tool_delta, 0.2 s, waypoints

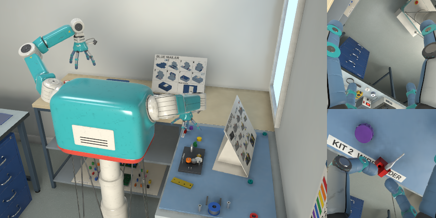R 139 1134 1752, 0 100 -1, -41 0 -91, 19, tips 0 -16 112, 96 0 108, 0 16 112, -96 0 108. L -467 689 1757, 0 100 0, 97 0 -25, 126, tips 0 73 123, 73 0 123, 0 -73 123, -73 0 123. Base. Camera 1175, 0 49 87, 100 0 0

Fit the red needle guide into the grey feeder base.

R500501510500500500495t500502498i499500501m500495497r500500500 L500500500 B500500500
